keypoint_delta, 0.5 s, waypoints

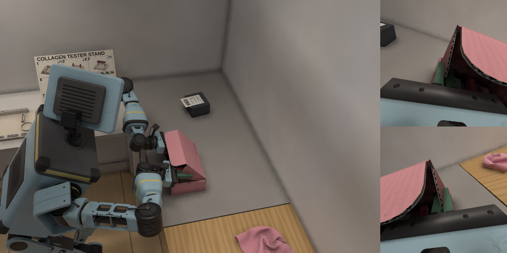R 62 1345 1086, 96 22 16, 14 8 -99, 3. L 11 1351 1291, 93 24 29, 31 -5 -95, 3. Base. Camera 1464, 3 69 72, 100 -5 0

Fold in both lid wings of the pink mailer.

R500506498501498496500497505 L500505500501494498498495506 B501500500
